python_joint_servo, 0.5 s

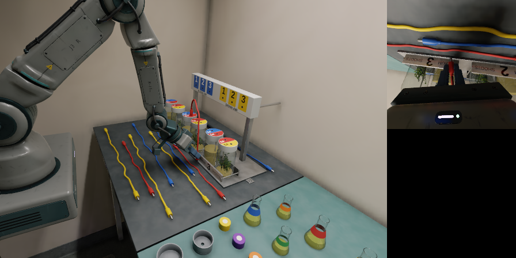R joints 1 41 7 128 24 -34 -31, 587 12 45, 67 -11 -74, -7 97 -21, 12. Torso joints 595. Base. Camera 231 -598 495, 44 79 -43, 89 -46 6
arm.servo_j([0.018, 0.722, 0.129, 2.239, 0.414, -0.594, -0.544])
arm.gripper.move(0.012)
torso.move(0.595)
base.move(0.000, 0.000, 0.000)

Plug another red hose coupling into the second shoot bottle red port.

arm.servo_j([0.051, 0.453, 0.200, 2.288, 0.376, -0.394, -0.495])
arm.gripper.move(0.000)
